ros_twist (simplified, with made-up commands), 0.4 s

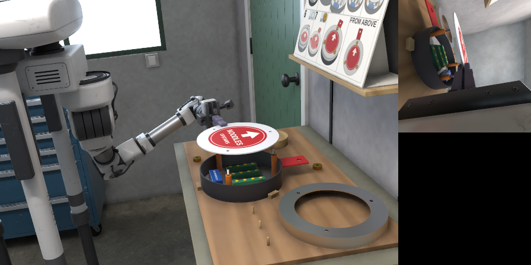R 597 142 136, 23 -97 -1, 0 -1 100, 2. Base. Camera 426 -1020 564, 8 93 -35, 99 -12 -10

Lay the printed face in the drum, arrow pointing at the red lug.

twist: {linear: {x: -0.006, y: -0.016, z: 0.000}, angular: {x: 0.00, y: 0.00, z: -0.10}}
gripper: {position: 0.000}
cmd_vel: {linear: {x: 0.000, y: 0.000}, angular: {z: 0.000}}
